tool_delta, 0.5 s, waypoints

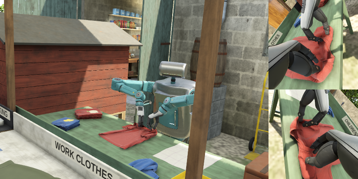R 91 680 1970, 0 100 0, -2 0 -100, 22, tips 15 29 125, 21 65 125, 4 67 126. L 178 670 1888, 0 100 0, 100 0 -2, 7, tips 15 -36 124, 21 -59 126, 4 -58 125. Base. Camera 718, 1 20 98, 100 -6 0

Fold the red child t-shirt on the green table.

R488502460500500500509t500495500i500505500m500503500 L485495470500500498515t500510500i500492500m500491500 B500500500
